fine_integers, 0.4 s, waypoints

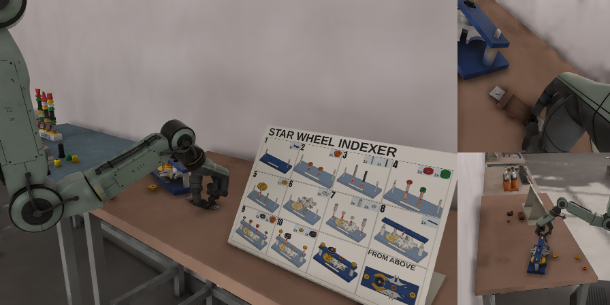R 535 58 11, 0 0 -100, 94 34 0, 6, tips 22 37 129, 24 71 131, 8 53 80, -13 49 71. Base. Camera 107 -821 442, 47 84 -27, 87 -49 -1
53510,5760,1114,18051,25690,-5,643,2189,3656,12923,2405,7112,13079,820,5305,7989,-1341,4923,7128,0,0,0

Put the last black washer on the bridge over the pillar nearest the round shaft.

53512,6311,2616,18051,25690,-5,0,2227,4039,12799,2450,6806,12957,818,5339,7924,-1338,4931,7108,-14,0,-1
